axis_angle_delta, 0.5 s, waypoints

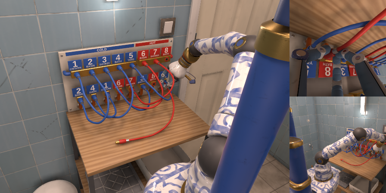R 608 -231 110, 38 35 -86, -10 94 34, 7, tips 0 -25 145, 2 1 145, -7 1 147. Base. Camera -172 389 675, 70 -46 -54, -52 -85 4

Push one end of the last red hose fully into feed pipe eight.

position: 0.4 2.6 -2.0; rotation: 0.44 -0.17 0.88 2.2; gripper: 2.4; thumb: 0.0 2.0 -0.9; index: -2.5 -1.4 -2.2; middle: 3.1 -1.5 -2.5
base: -0.1 0.0 0.0
